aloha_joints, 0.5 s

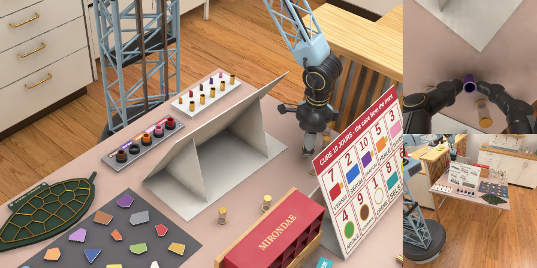R joints 22 77 23 72 -33 39 -114, 827 -110 884, -2 4 -100, -57 82 5, 20, tips 0 -23 176, 30 123 159, 0 20 178, -30 125 157. Torso joints 788. Base. Camera 1418 -1150 1982, -52 52 -68, 69 72 2
[0.389, 1.340, 0.395, 1.265, -0.578, 0.673, -1.990, 0.13, 0.000, -0.023, 0.176, 0.030, 0.123, 0.159, 0.000, 0.020, 0.178, -0.030, 0.125, 0.157, 0.788, 0.000, 0.000, 0.000]

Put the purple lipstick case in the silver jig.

[0.394, 1.313, 0.400, 1.272, -0.573, 0.694, -1.990, 0.01, 0.000, -0.014, 0.173, 0.030, 0.113, 0.166, 0.000, 0.008, 0.174, -0.030, 0.116, 0.164, 0.788, 0.000, 0.000, 0.000]
